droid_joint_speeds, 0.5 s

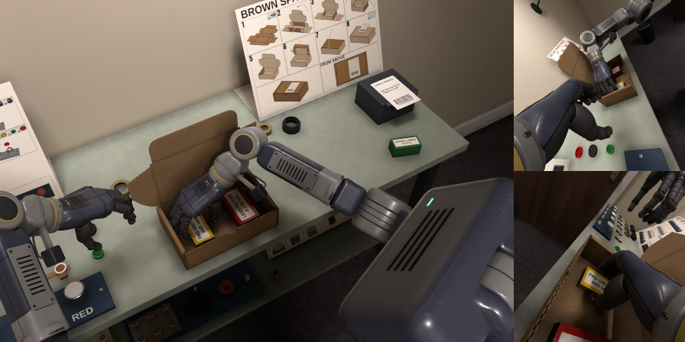R joints 1 64 -44 48 79 -76 -61, 579 74 822, 0 16 -99, 0 99 16, 41, tips 14 17 124, 21 73 125, 3 73 125, -12 74 122, -27 70 110. L joints 41 73 -42 59 94 -99 -62, 570 242 952, 5 -20 -98, -22 95 -21, 62, tips 15 -8 124, 21 -85 125, 4 -85 125, -12 -86 122, -28 -88 109. Torso joints 467. Base. Camera -47 258 1758, 57 -31 -76, -50 -87 -2

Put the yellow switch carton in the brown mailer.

[0.00, 0.01, 0.00, -0.01, 0.00, 0.00, 0.00, 0.47, 0.000, -0.040, 0.006, 0.000, 0.026, 0.003, 0.002, 0.017, 0.002, -0.002, 0.014, 0.002, 0.000, 0.006, 0.000, 0.00, 0.00, 0.00, 0.00, 0.00, 0.00, 0.00, 0.35, 0.000, 0.000, 0.000, 0.000, 0.000, 0.000, 0.000, 0.000, 0.000, 0.000, 0.000, 0.000, 0.000, 0.000, 0.000, 0.000, 0.000, 0.000, 0.000]
